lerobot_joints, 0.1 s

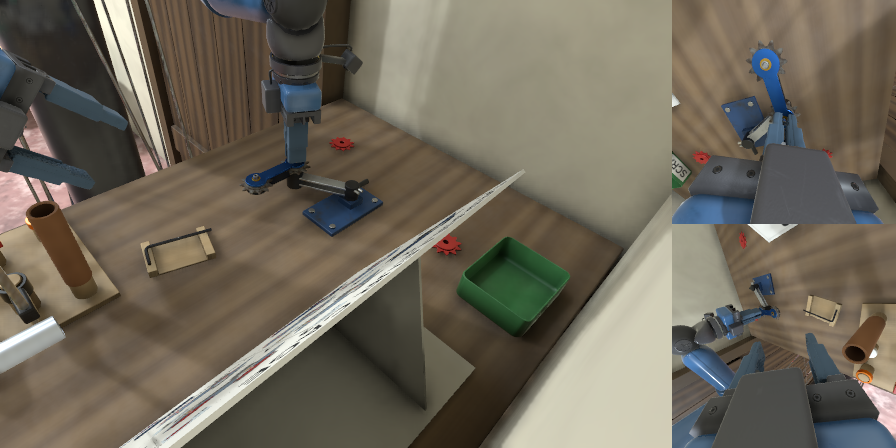R joints 9 -7 119 49 -110 9, 380 -100 1024, 2 72 -70, 3 -70 -72, 60. L joints -8 -10 112 0 -102 -107, 368 174 902, 0 0 -100, -91 43 0, 7. Torso joints 798. Base. Camera 808 -184 1276, -51 53 -68, 68 73 6
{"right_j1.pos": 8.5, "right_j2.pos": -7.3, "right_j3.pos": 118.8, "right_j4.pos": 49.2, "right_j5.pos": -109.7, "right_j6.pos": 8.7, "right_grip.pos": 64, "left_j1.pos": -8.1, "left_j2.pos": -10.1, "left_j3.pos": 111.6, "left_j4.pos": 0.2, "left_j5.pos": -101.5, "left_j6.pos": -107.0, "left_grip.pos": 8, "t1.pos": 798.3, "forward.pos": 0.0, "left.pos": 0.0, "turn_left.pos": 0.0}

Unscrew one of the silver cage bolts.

{"right_j1.pos": 8.5, "right_j2.pos": -7.3, "right_j3.pos": 118.8, "right_j4.pos": 49.1, "right_j5.pos": -109.7, "right_j6.pos": 8.7, "right_grip.pos": 64, "left_j1.pos": -8.5, "left_j2.pos": -10.1, "left_j3.pos": 111.5, "left_j4.pos": -0.2, "left_j5.pos": -101.5, "left_j6.pos": -77.7, "left_grip.pos": 0, "t1.pos": 798.3, "forward.pos": 0.1, "left.pos": 0.1, "turn_left.pos": 0.0}
